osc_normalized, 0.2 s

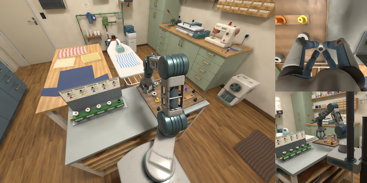R 544 -176 89, 1 0 -100, 70 71 0, 23, tips 0 -22 155, 21 0 155, 0 19 155, -20 0 155. Base. Head -23 46. Camera 15 131 703, 64 -27 -72, -39 -92 0

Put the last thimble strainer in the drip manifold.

[-0.002, 0.209, 0.139, 0.000, 0.000, 0.000, 0.90, 0.000, 0.000, 0.000, 0.000, 0.000, 0.000, 0.000, 0.000, 0.000, 0.000, 0.000, 0.000, 0.000, 0.000, 0.000, 0.000, 0.000]
